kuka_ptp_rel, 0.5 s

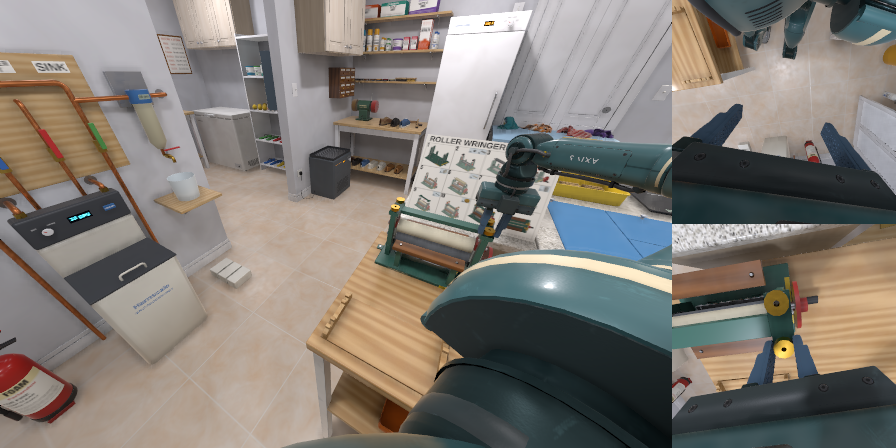R joints 55 116 -67 89 -75 81 38, 217 -662 200, 1 0 -100, -89 -45 -1, 26. L joints 153 38 -101 114 -34 98 -106, 260 124 447, 0 0 -100, 0 100 0, 110. Torso joints 418. Base. Head -39 34. Camera 98 -56 544, 64 -51 -57, -62 -78 0

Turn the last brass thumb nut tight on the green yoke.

R: PTP_REL {A1 -3.67, A2 0.73, A3 1.04, A4 0.37, A5 1.41, A6 -2.56, A7 59.16}
R: GRIP(17.9)
L: PTP_REL {A1 -0.10, A2 0.01, A3 -0.08, A4 0.32, A5 -0.12, A6 -0.30, A7 0.10}
SET_torso({t1 2.0})
